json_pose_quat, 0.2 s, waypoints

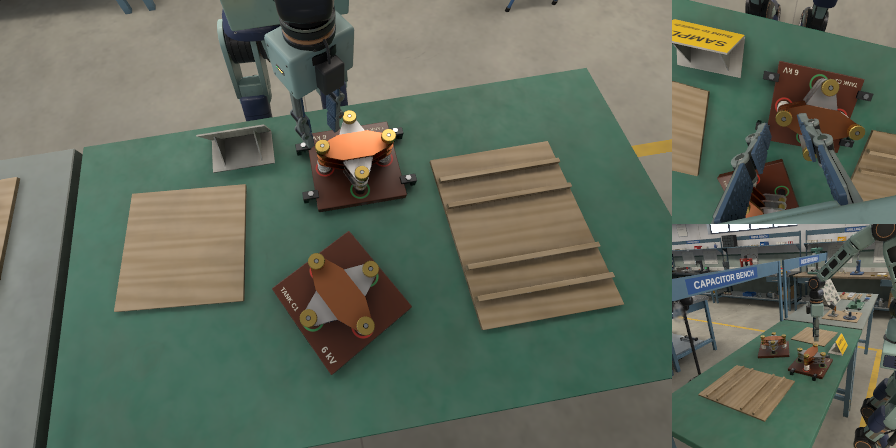R 431 50 155, 1 0 -100, -45 90 -1, 43. Base. Camera 766 32 602, -33 3 -94, 17 98 -3
{"arm": {"position": [0.431, 0.050, 0.155], "rotation": [0.002, -0.229, 0.974, -0.003], "gripper": 0.043}, "base": [0.000, 0.000, 0.000]}

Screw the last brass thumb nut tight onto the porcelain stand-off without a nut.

{"arm": {"position": [0.431, 0.051, 0.213], "rotation": [0.001, -0.516, 0.856, -0.004], "gripper": 0.073}}
